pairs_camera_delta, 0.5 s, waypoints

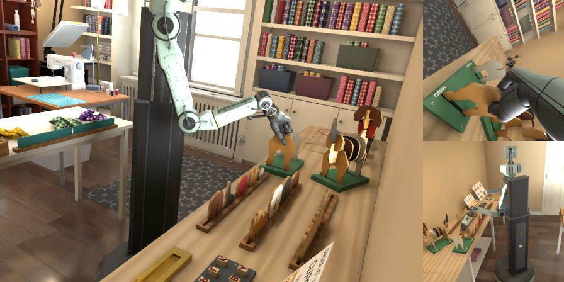R 354 2 1629, 34 93 12, 50 -29 81, 2, tips 15 42 148, 24 63 150, 8 64 149, -14 52 67. Base. Camera 632, 11 -94 -31

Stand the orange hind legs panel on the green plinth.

position x=+0 y=+2 z=+1 grip=-2 thumb thumb_x=+8 thumb_y=+36 thumb_z=-16 index index_x=+2 index_y=-18 index_z=-8 middle middle_x=-2 middle_y=-17 middle_z=-10 ring ring_x=+0 ring_y=+0 ring_z=+0 | base forward=+0 left=+0 turn_left=+0.0
